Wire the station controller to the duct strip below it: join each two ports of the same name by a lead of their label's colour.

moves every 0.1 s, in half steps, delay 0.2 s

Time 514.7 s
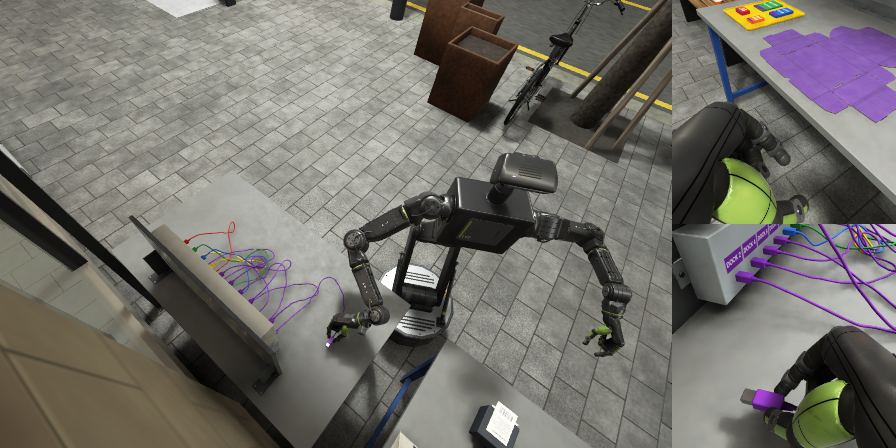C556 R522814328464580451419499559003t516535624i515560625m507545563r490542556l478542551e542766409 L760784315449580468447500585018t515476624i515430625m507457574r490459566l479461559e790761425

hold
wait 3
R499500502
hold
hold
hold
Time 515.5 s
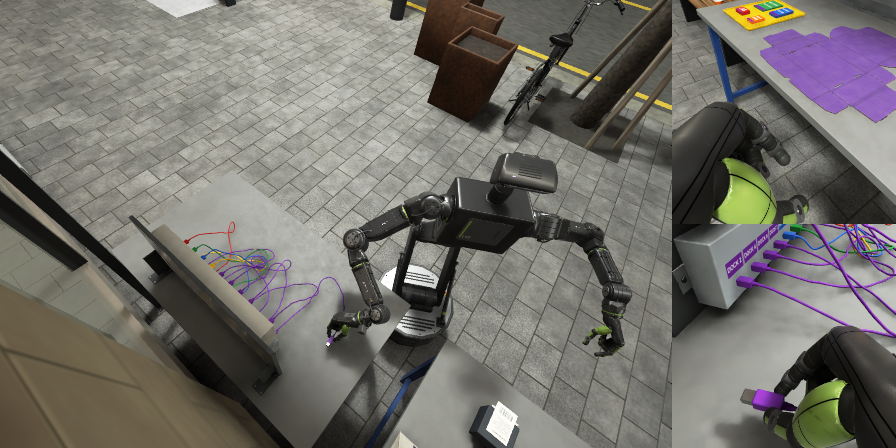C556 R522813328464580451419500559003t516535624i515560625m507545563r490543556l478542551e542766409 L760784315449580468447500585018t515476624i515430625m507457574r490459566l479461559e790761425

R489468522
R479438545
R470422564t503515495i503484494
R464424574t502518494i503481493
R457426576t503521492i504478491
R450428574t502524490i504476489
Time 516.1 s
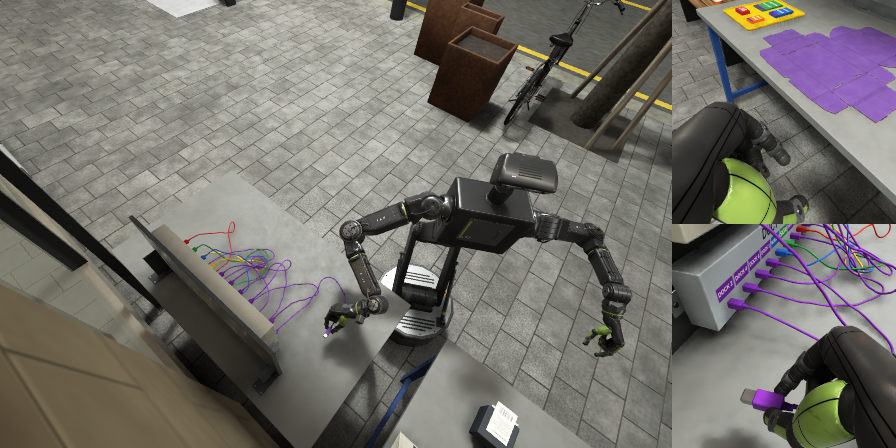C556 R517801338464580451419500559003t516535624i516560625m507545563r490543556l478542551e535756421 L760784315449580468447500585018t515476624i515430625m507457574r490459566l479461559e790761425

R444430569499502498500t502522491i504478491
R439432566501504498500t501514496i501486495m500501499
R429434559502504499500t502513496
R421438551500504500500
R408448534500504500500
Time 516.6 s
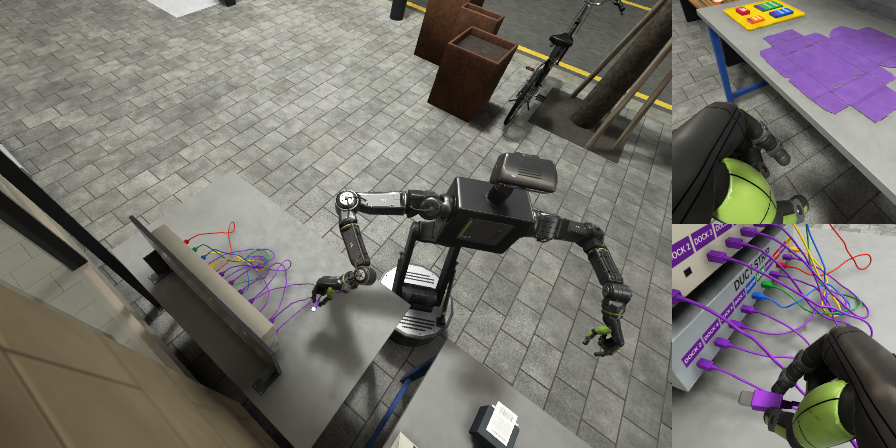C556 R502783357464580452420500560003t516535624i516560625m507545563r490543556l478542551e531733440 L760784315449580468447500585018t515476624i515430625m507457574r490459566l479461559e790761425

R400458513500504500500
R396476485500504500500t502516495i503485495
R396492462500504500500t502519493i503482493
R406508443t503522492i504479492e496578424
R420518437500504500500t503524490i504476489e506578407
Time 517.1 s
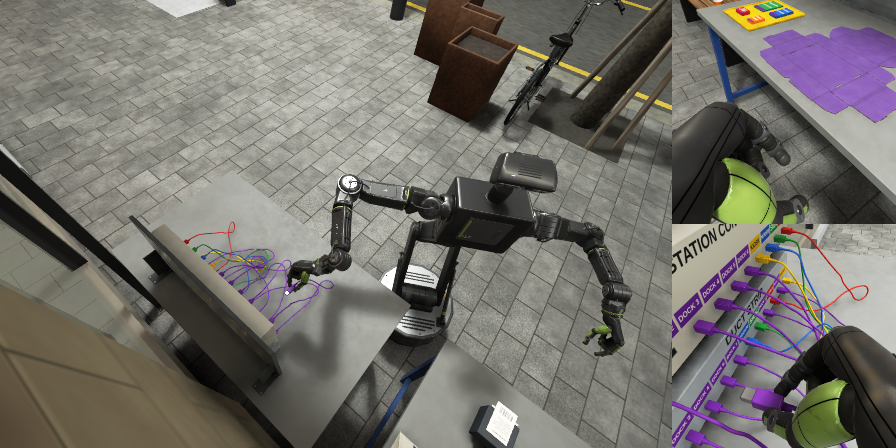C556 R477772361463580453422501563003t517534624i516560625m507546562r490543556l478542551e530733439 L760784315449580468447500585018t515476624i515430625m507457574r490459566l479461559e790761425

R442518439t503527488i505473487e511560410
R463520454t503530486i503470485
R482506472
R497500490t503529487i506471486
Rt503526489i505474488
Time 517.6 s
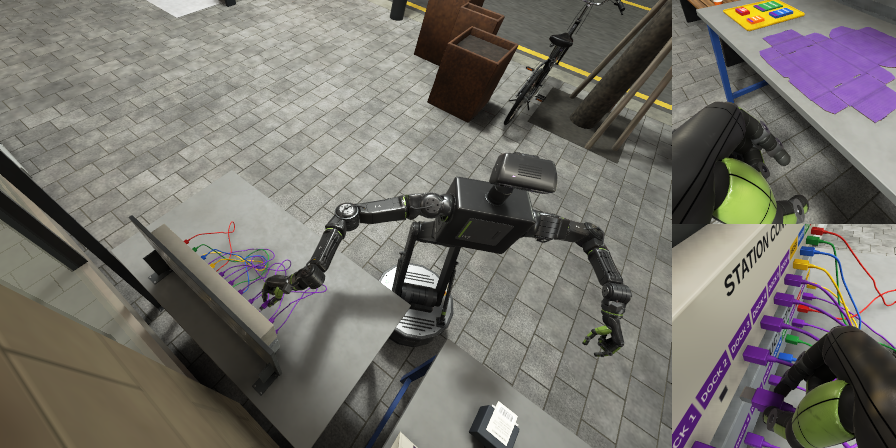C556 R460776348463581454423502564002t517535624i516560625m507546562r490543556l478542551e532745422 L760784315449580468447500585018t515476624i515430625m507457574r490459566l479461559e790761425

Rt502518494i503481493
Rt501513496i502487496
Ri502486495
hold
R502496499
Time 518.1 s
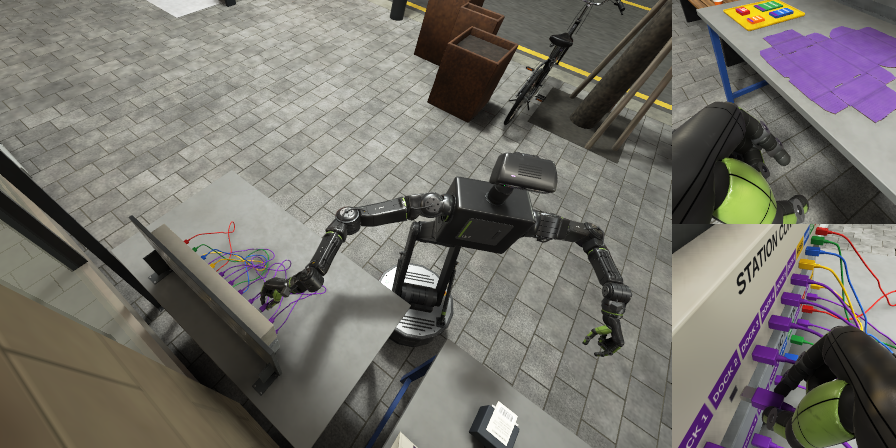C556 R459777347462581454424501565003t517535624i516560625m507546562r490543556l478542551e533746420 L760784315449580468447500585018t515476624i515430625m507457574r490459566l479461559e790761425

hold
hold
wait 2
R499500498505494503500
R496500495509490502500
R496500495509492502500
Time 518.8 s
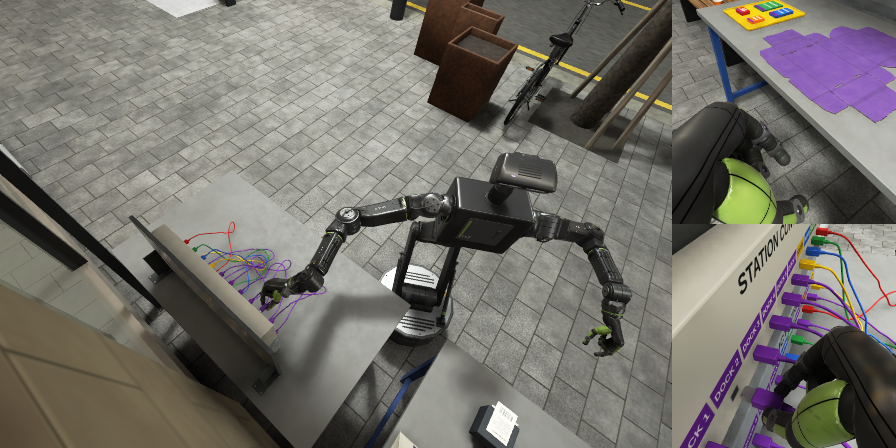C556 R459776346462581454423501564004t517534625i516560625m507546562r490543556l478542551e533746419 L760784315449580468447500585018t515476624i515430625m507457574r490459566l479461559e790761425

hold
R500498500500500500500
hold
hold
R502498501
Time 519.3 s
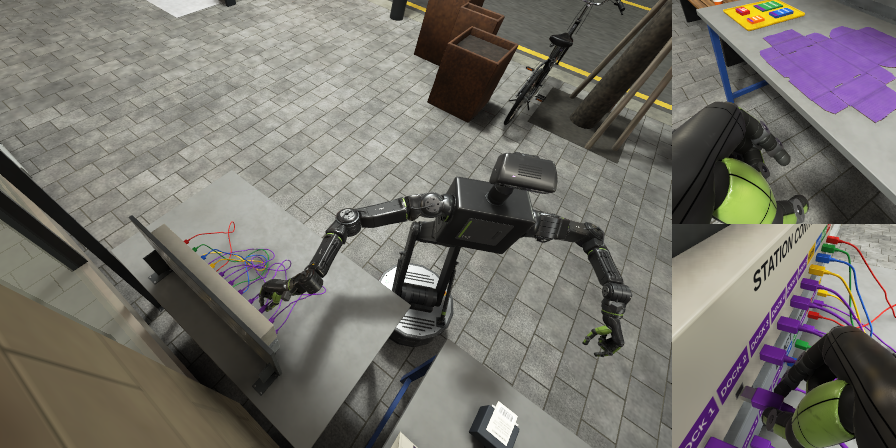C556 R458777345464582456421497561004t517534625i516560625m507546562r490543556l478542551e533746418 L760784315449580468447500585018t515476624i515430625m507457574r490459566l479461559e790761425

hold
R500498500
R499496498502500501500
R496496495t499514495
R496496493
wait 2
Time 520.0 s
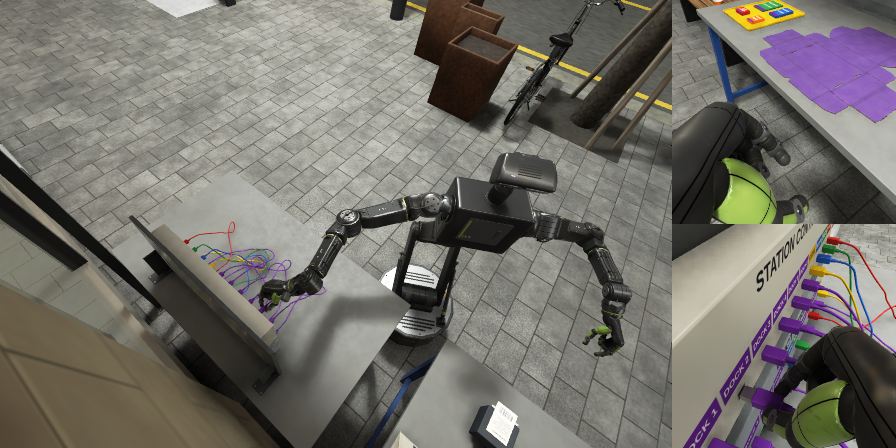C556 R458777345463583457421496561004t517534625i516560625m507546562r490543556l478542551e533746417 L760784315449580468447500585018t515476624i515430625m507457574r490459566l479461559e790761425

R502498499
hold
hold
hold
hold
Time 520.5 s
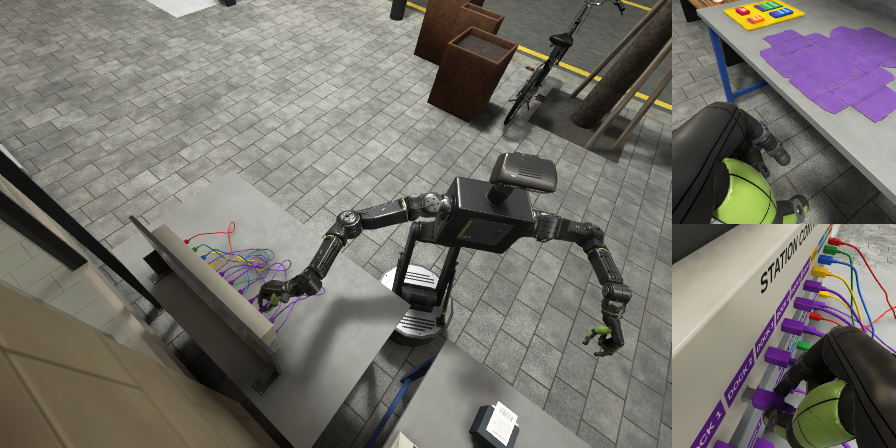C556 R458777344463583457421496561003t516534624i516560625m507546562r490543556l478542551e533747416 L760784315449580468447500585018t515476624i515430625m507457574r490459566l479461559e790761425

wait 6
R499498498
R496498495
R495498491499500498500t502515495i503484494
R497500490497500497500t502518494i503481493
R497500490t503521492i504478491
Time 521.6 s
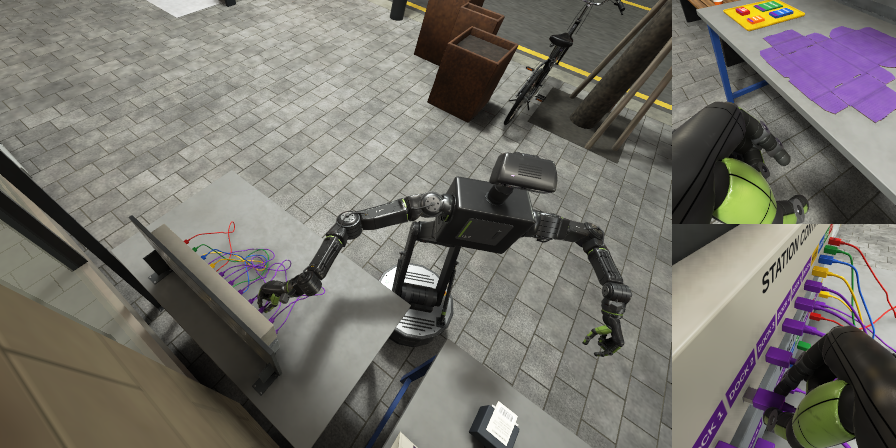C556 R457777344463583458421496561003t516535624i516560625m507546562r490543556l478542551e534747414 L760784315449580468447500585018t515476624i515430625m507457574r490459566l479461559e790761425

Rt503524490i505476489
Rt503527489i505473488
Rt503529487i506470486
hold
Rt502522491i504477490
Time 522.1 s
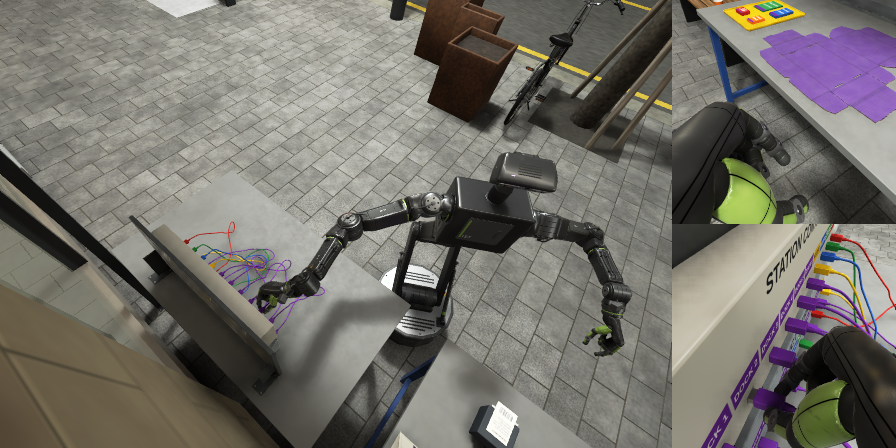C556 R457777343465583457421498561003t516535624i516560625m507546562r490543556l478542551e534747413 L760784315449580468447500585018t515476624i515430625m507457574r490459566l479461559e790761425

R501498498t500508498i501492498
R502498501t500498500i499501500
Rt499496500i497502499
R503498503498500501500t500496500i499503499
R505500509488502508500t500498500
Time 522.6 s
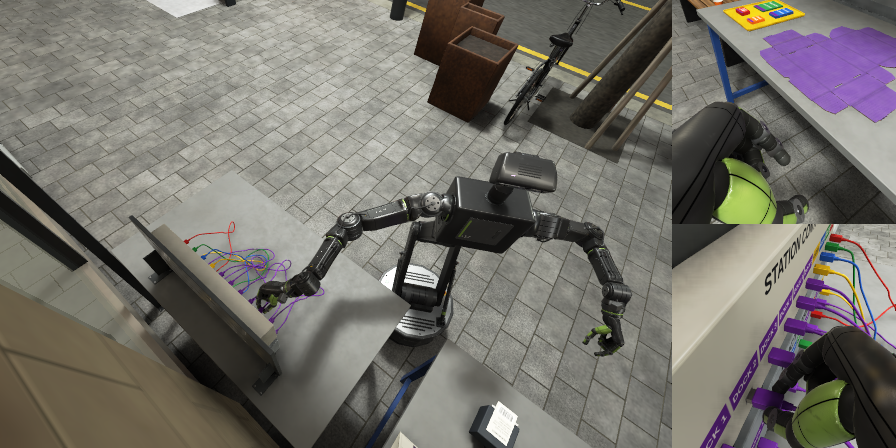C556 R457777343465583456421498561005t516534624i516562626m507546562r490543556l478542551e534747414 L760784315449580468447500585018t515476624i515430625m507457574r490459566l479461559e790761425

R509502516478504517500i499501500
R512504520472504520500t500499500m500500501r500500501l500500501
R512504520474504518500t499499500m500499505r500499504l500498504
R508502512482502509500m500498507l500499503
Rt499499500m500497506r500498506l500499504
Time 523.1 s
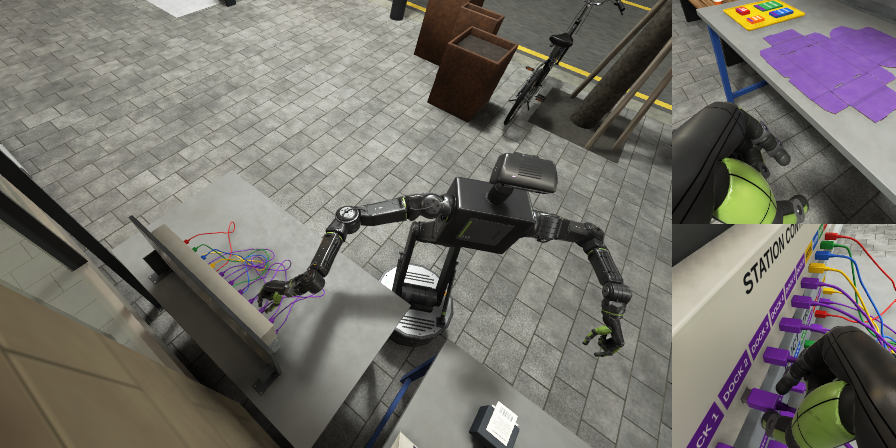C556 R458778345454570445422499563009t516531624i515564625m507546563r490543556l478542551e532746426 L760784315449580468447500585018t515476624i515430625m507457574r490459566l479461559e790761425

Rm500499505r500500504
Rt499505500i500496500m499500506r500499506l501498506
Rt500505500
Ri501495500l501499503
Rt500504500i500495500
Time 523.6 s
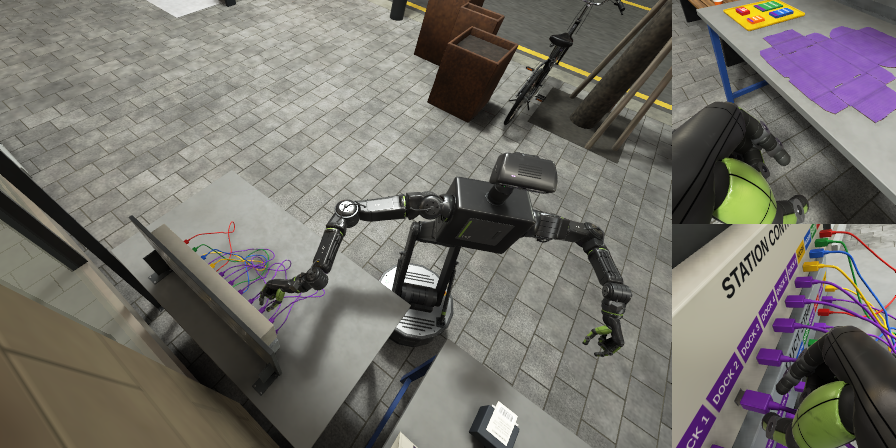C556 R459778346452566442423500563008t515531624i515564625m507543571r490541563l478540556e532745428 L760784315449580468447500585018t515476624i515430625m507457574r490459566l479461559e790761425

Rt500504500i501495500
Rt500505499i500495499
Rt502518493i503482493m500500498r500500498l500501498
Rt503522490i504480490m501500497r500500497l501500497
Rt502520492i503482492l501501497
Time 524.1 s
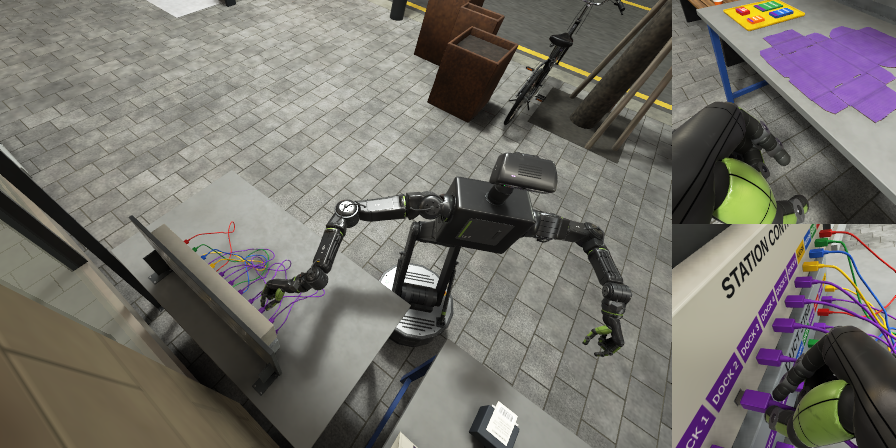C556 R459778346452566442423500563000t515538624i516556625m506543574r490540566l479539559e532745428 L760784315449580468447500585018t515476624i515430625m507457574r490459566l479461559e790761425

Rt501513495i502487495m500500497r500500497l501501497
R501496498t501513495m500500497r500500497
R498496494t501510497i502490497m500500497l500500498
R495496489t501505499i501496499m500500497r500501498l500500499
R494498485t501505499m500500499r500501499
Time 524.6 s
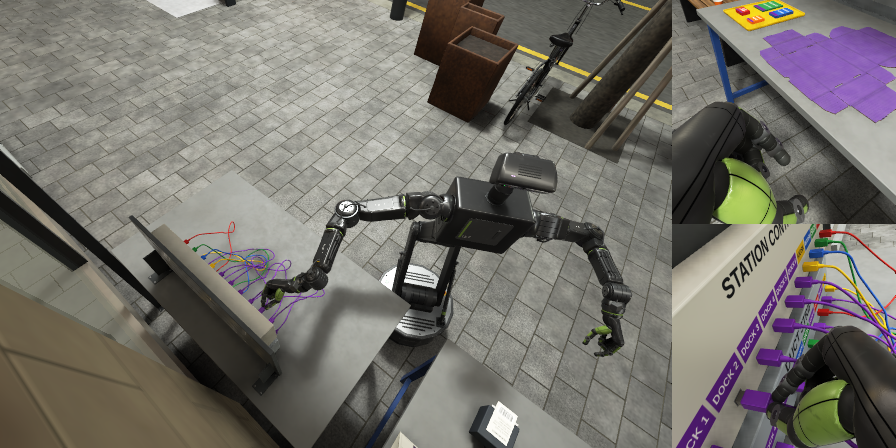C556 R459778346452566442423500564000t515540623i516554625m506543570r490540562l479540555e532745427 L760784315449580468447500585018t515476624i515430625m507457574r490459566l479461559e790761425

R494500479i501495498r500501500l500500501
R493502475i501494498
R495502472
Rl501500500
hold
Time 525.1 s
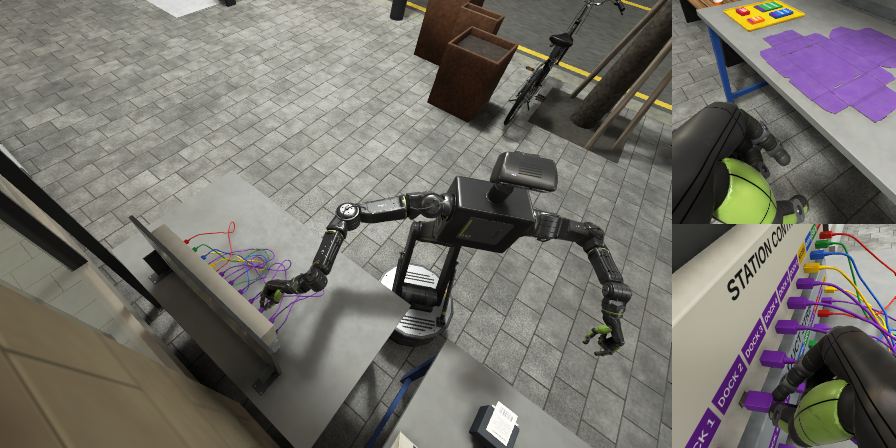C556 R458777345452566443423500564000t513541623i516556625m506544568r490541561l478540555e532747424 L760784315449580468447500585018t515476624i515430625m507457574r490459566l479461559e790761425

R495506483t502506498i501493498m500500499r500500499l500500499
Rt502507498i501491497m500501498r500501498l500501498
Rt502508498m500500497r500501497
Rm500500497l500501498
R496504487t502505498i501493497m500500499r500500499l500500499
R499500496t502496499i500501499m500500502r500499503l501499502
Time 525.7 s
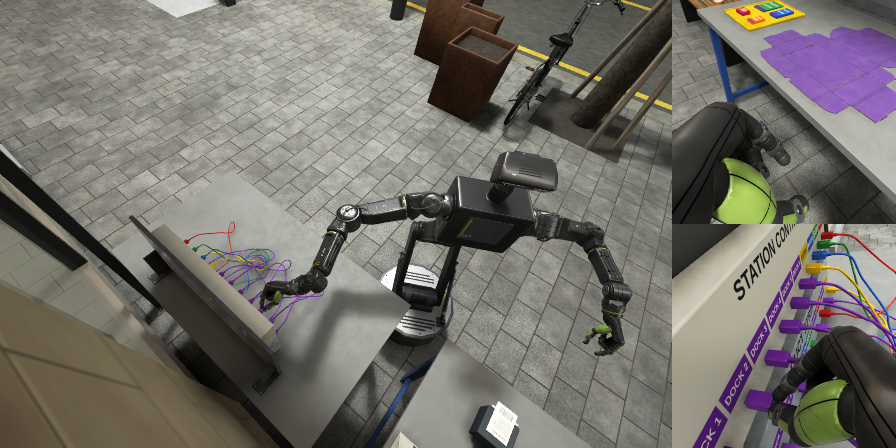C556 R458777344452566443424500565000t514541624i516556625m507544566r490542559l478541553e533748423 L761784315449580468447500585018t515476624i515430625m507457574r490459566l479461559e790761425

R501500502t501486501i499510500m500499508r500499504l500499504
Rt501483501i499513500l500499504
R505488505i499515501m500501504r500500502l500500503
R515472517i499511500m500500502r500500502
R523456529t500498500i500503500m500500502r500500502l500500502
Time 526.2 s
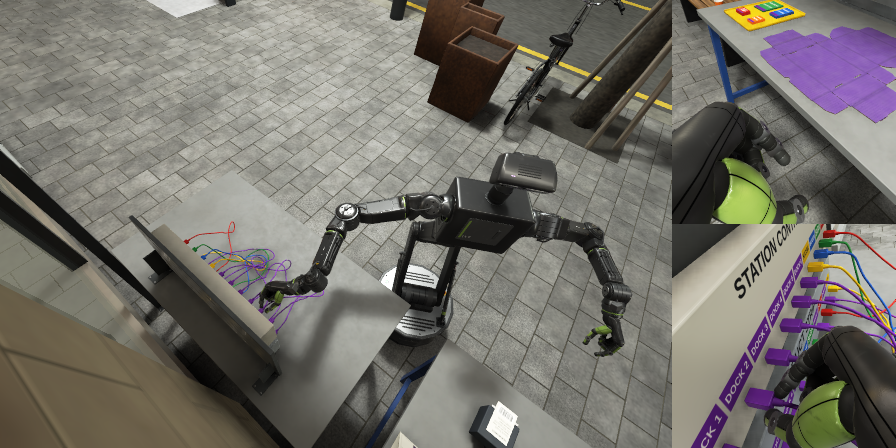C556 R458777344452566442423500563012t515528624i515566625m507543572r490541562l478540556e532746425 L760784315449580468446500584018t515476624i515430625m507457574r490459566l479461559e790761425

R523448531i500499500r500500502
R519458524r500500502
R509478510
R502494501i500499500r500499501l501499501
Rr500499501
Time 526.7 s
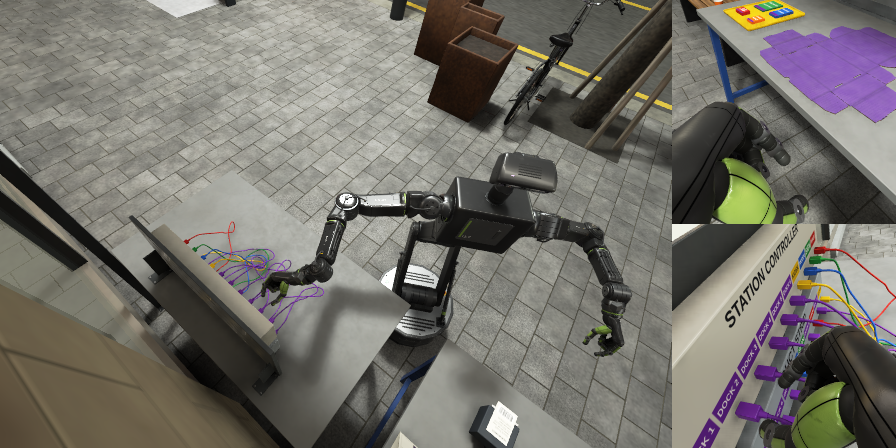C556 R463767350452566442423500564019t515524624i515571625m507543574r490541565l478540559e531739433 L760784315449580468447500585018t515476624i515430625m507457574r490459566l479461559e790761425

hold
B499497500
B494489500
B488477500
R494502508500500500500 B481466501
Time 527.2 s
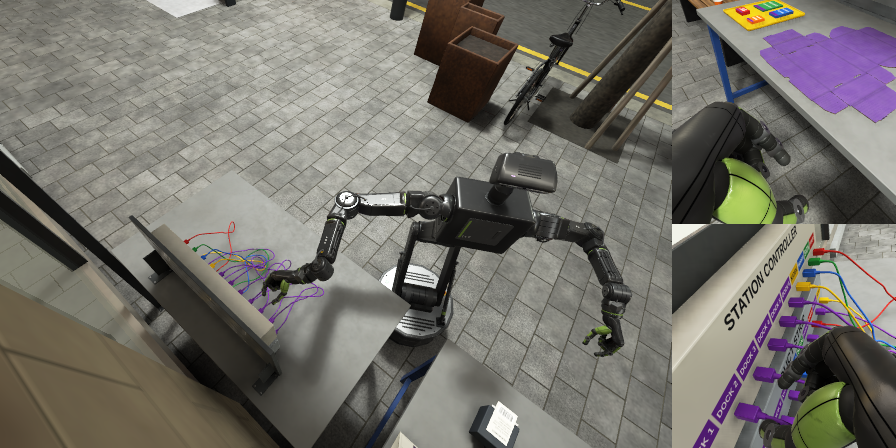C556 R462766350452566442423500563018t515524624i515570625m507543574r490540566l479539560e529739434 L760784315449580468447500585018t515476624i515430625m507457574r490459566l479461559e789761426

B476456501
B473449501
R497500503 B471445501
B470445501
B471446501
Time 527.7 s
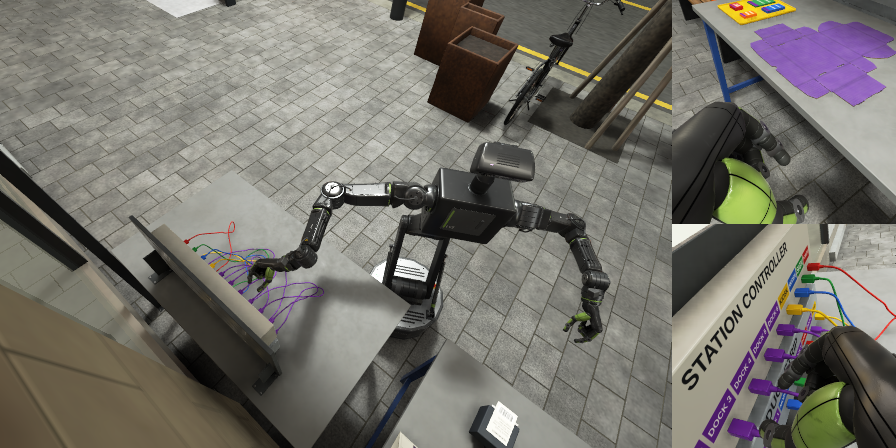C556 R445767363452566442423500563018t515524624i515570625m507543574r490540566l479539560e513739447 L743784329449580468446500584018t515476624i515430625m507457574r490459566l479461559e773761439

B473450500
B477458500
B482467500
B488478501
B494489501
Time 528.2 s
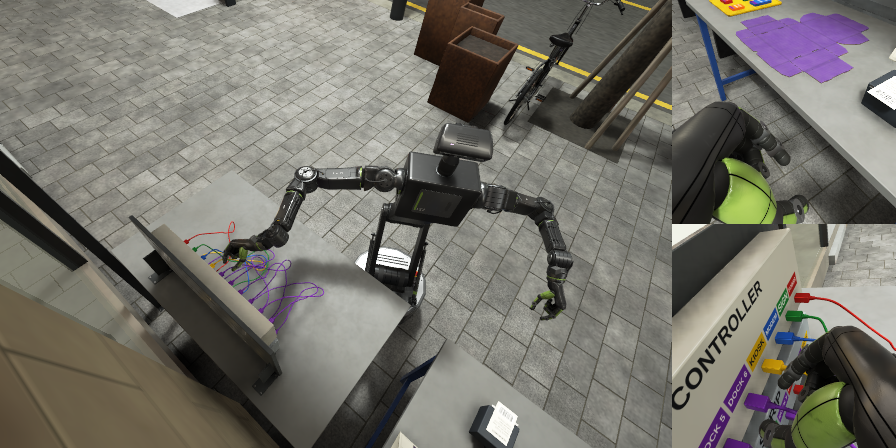C556 R420767382453566441422500563018t515524624i515570625m507543574r490540566l479539560e489739465 L718783348450580467446501584018t515476624i515430625m507457574r490459566l479461559e748761458

hold
hold
hold
hold
hold
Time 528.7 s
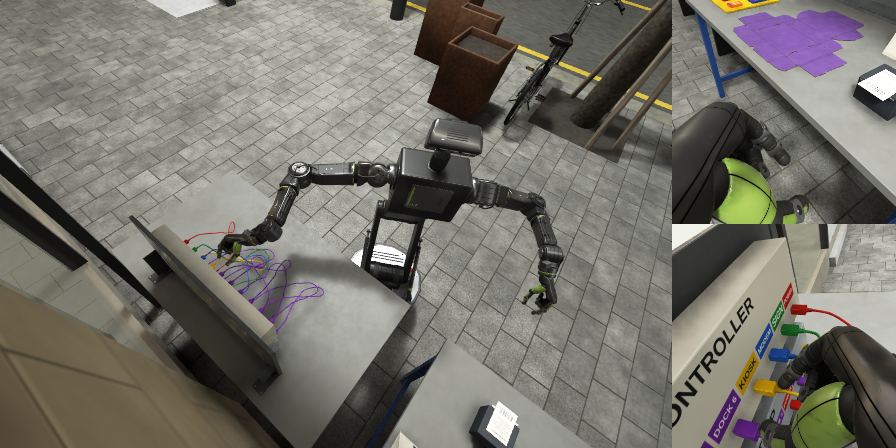C556 R417766385452566441422500563018t515524624i515570625m507543574r490540566l479539560e483739469 L714784352449580467446500584018t515476624i515430625m507457574r490459566l479461559e743761463

hold
hold
hold
hold
R529504515501500498500t500509500i500491500
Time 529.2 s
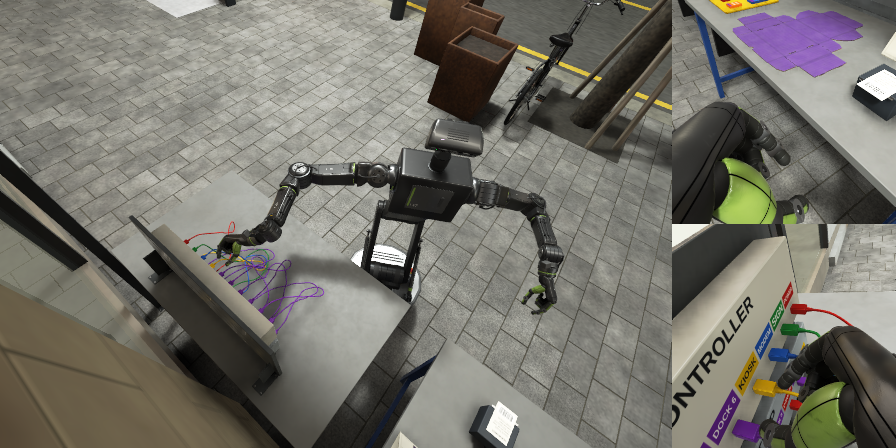C556 R416767385453566441422500563018t515524624i515570625m507543574r490540566l479539560e483739469 L713784352450580467446500584018t515476624i515430625m507457574r490459566l479461559e743761463

R556512530505500496500t500512500i501489500
R574518542507500496500t500511500i501489500
R585524545507500494500t501512496i502488496m500500499r500500499l500500499
R589534544508502492500t500503500i500497500m499500500r500500501l501500500
R588544540510502491500t501514495i502486495m500500499r500500499l500500499
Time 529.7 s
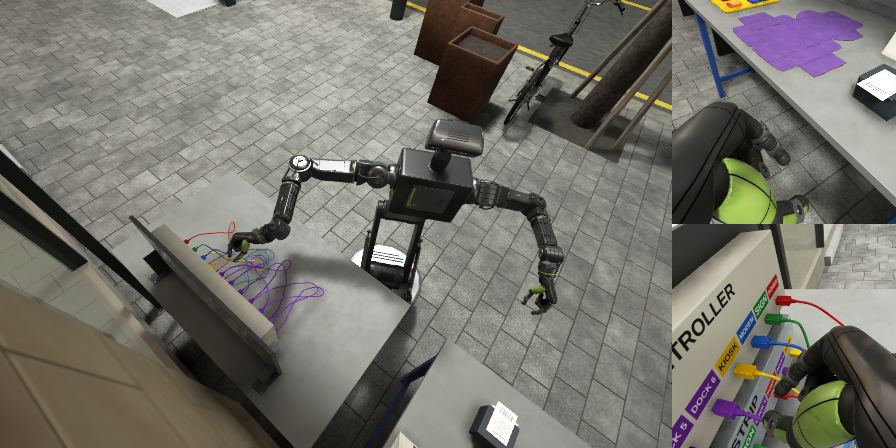C556 R428770392454569444422499563002t515535624i516559625m507543574r490540566l479539560e483729477 L713784352450580467446500584018t515476624i515430625m507457574r490459566l479461559e743761463

R582554534510500491500t503527487i505474486m500500497r500500497l500500498
R574564527510500491500t500504499i500496499m500501500r500500499l500501500
R558576513510500491500t500497501i500503501m500500497r500500497l500500498
R539584498510500491500t500495501i499506502m500500502r500500502l500500501
R505584474507500494500t500494502i499505502l500500501
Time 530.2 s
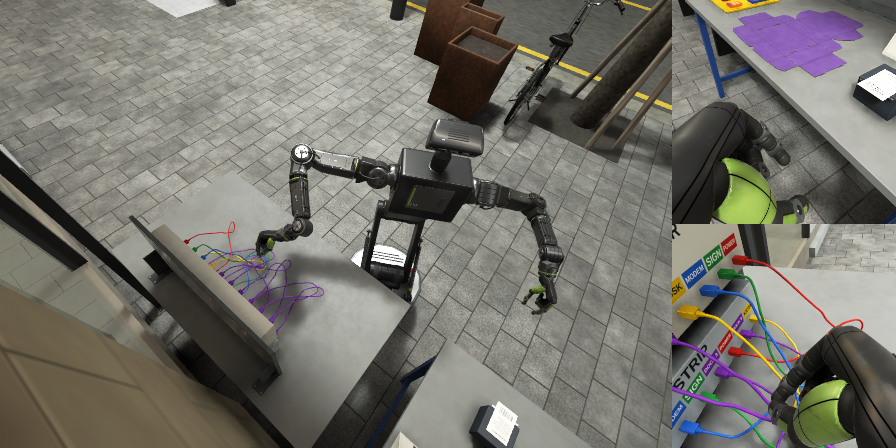C556 R449784401459576450423500563000t515542622i517552624m506544573r490540564l479539558e484727479 L714784352449580467446500584018t515476624i515430625m507457574r490459566l479461559e743761463

R475576455503500497500
R458560445
R451540443t500493500i499507500
R449522443500500500500t500493500i499508500
R452514445
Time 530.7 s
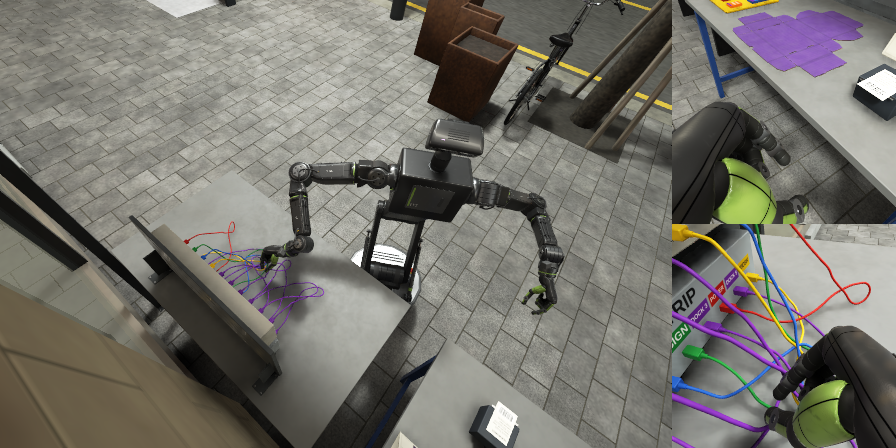C556 R446804391462580453423500563001t515535625i516558626m506544574r490540566l478539559e485747468 L713784352449580467446500584018t515476624i515430625m507457574r490459566l479461559e743761463

R455510448i500503500
R459508455
R463506463t500499500e513518455
R468506467
R472506473
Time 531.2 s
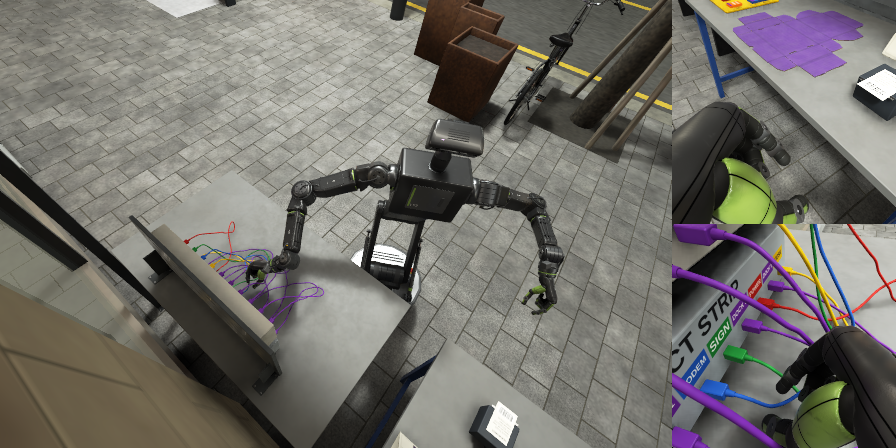C556 R434809378462580454423500564011t515529624i515565626m507544574r490540566l478539559e488757456 L714784352449580467446500584018t515476624i515430625m507457574r490459566l479461559e743761463

R477508477
R489502489
R497498497
hold
hold
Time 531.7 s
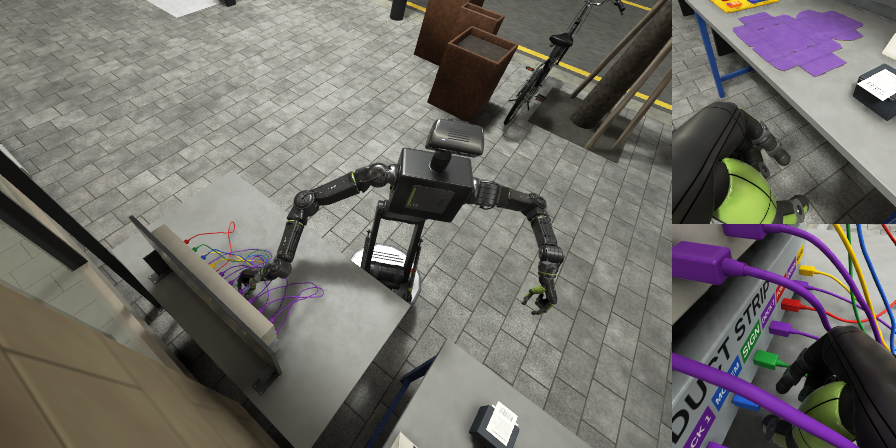C556 R428811372462580454423500564011t515528624i515565626m507544574r490540566l478539559e491759449 L714784352449580467446500584018t515476624i515430625m507457574r490459566l479461559e743760463

hold
hold
R499498502i499501499
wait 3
Ri500500501
hold
R498504499
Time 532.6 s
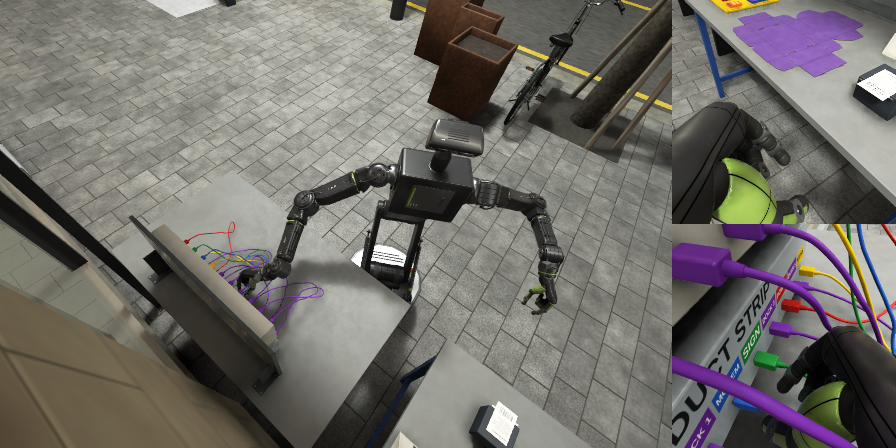C556 R428811372462580454423500564012t515528624i515566625m507544574r490540566l478539559e491759449 L714784352449580467446500584018t515476624i515430625m507457574r490459566l479461559e743760463

R493512498
R493518496
R493516496
R495508497
hold
hold
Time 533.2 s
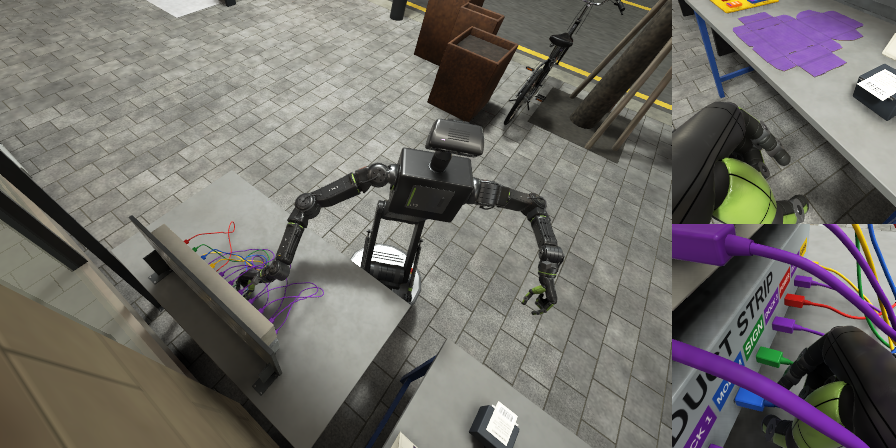C556 R427814371462580454423500564012t515528624i515566626m507544574r490540566l478539559e492761447 L714784352449580467446500584018t515476624i515430625m507457574r490459566l479461559e743760463

Rt500505500i500494500
R501498502
Rt500505500i501493500
R500498500t500505500i501494500
R500498500t500504500
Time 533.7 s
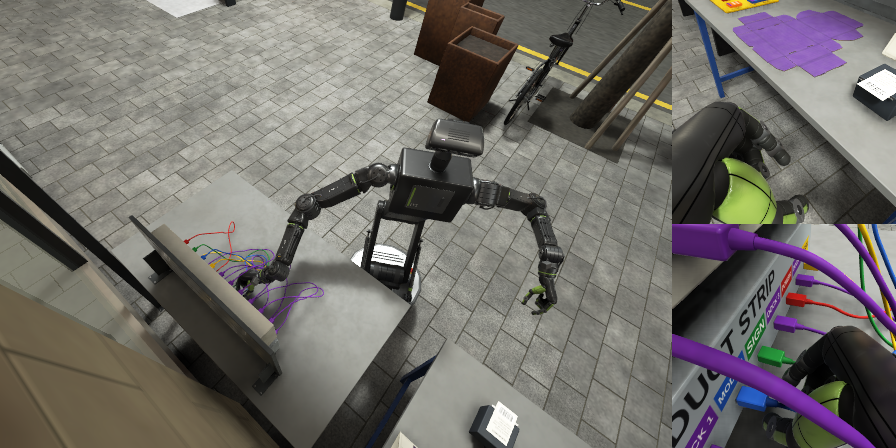C556 R426815371462580454423500564005t515532624i515561626m507544574r490540566l478539559e492761446 L714784352449580467446500584018t515476624i515430625m507457574r490459566l479461559e743760463

Rt500504500
Rt501507498i501491497m500500499
Rt500502500i500499499m499500500
hold
Rm500500501
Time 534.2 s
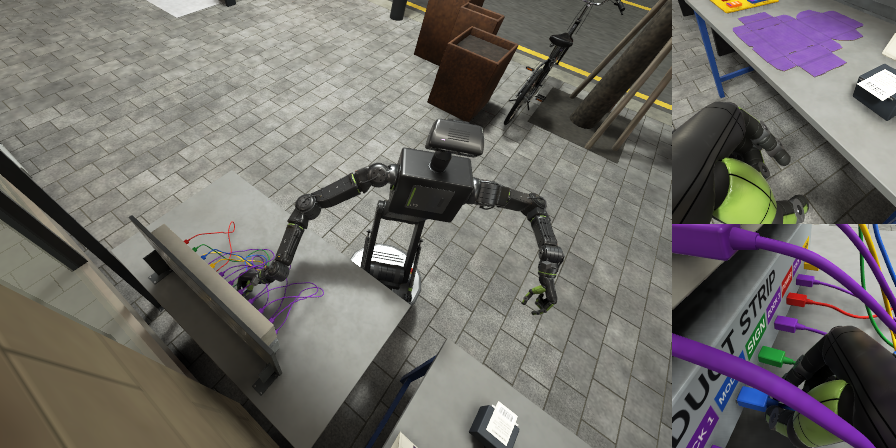C556 R426815371462580454423500564000t515537624i516556626m506544574r490540566l478539559e493761446 L714784352449580467446500584018t515476624i515430625m507457574r490459566l479461559e743760463

R500498500
R497498497i500499500
R496498493
R497498488
R496498487t501502500
R495498483i500498500
